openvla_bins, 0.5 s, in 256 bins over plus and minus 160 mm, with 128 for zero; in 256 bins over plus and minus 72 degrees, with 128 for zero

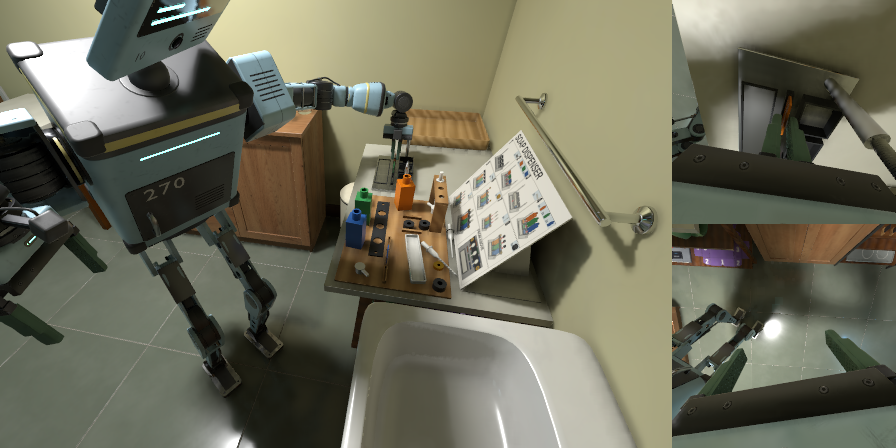R -369 103 445, 17 74 65, 8 64 -76, 110. L 239 -273 1268, -2 87 49, 98 12 -16, 9. Base. Camera 657, -1 -77 -64

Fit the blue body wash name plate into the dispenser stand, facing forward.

128 128 128 128 128 128 255 124 99 75 128 128 128 22 128 128 128
